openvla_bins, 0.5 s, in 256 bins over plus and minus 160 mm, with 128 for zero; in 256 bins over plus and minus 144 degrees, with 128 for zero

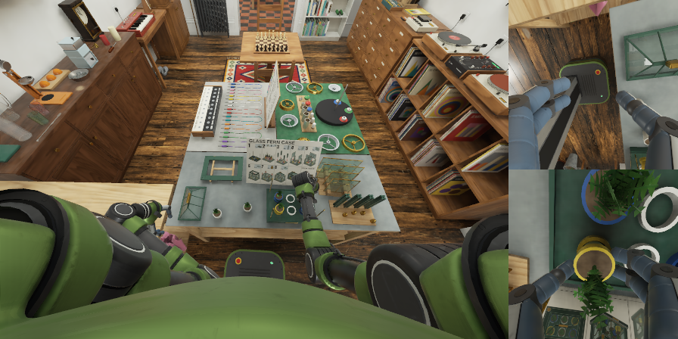R 288 155 974, 0 52 85, -97 20 -13, 40, tips 0 -29 145, 12 29 146, -12 28 146. L -398 240 753, 5 62 78, 31 -75 58, 55, tips 0 37 145, 12 -36 146, -12 -35 146. Base. Camera 986, 0 -51 -86

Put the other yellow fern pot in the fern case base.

128 128 128 128 128 128 99 128 115 130 128 140 130 128 139 130 128 128 128 128 128 128 112 128 128 128 128 128 128 128 128 128 128 128 128
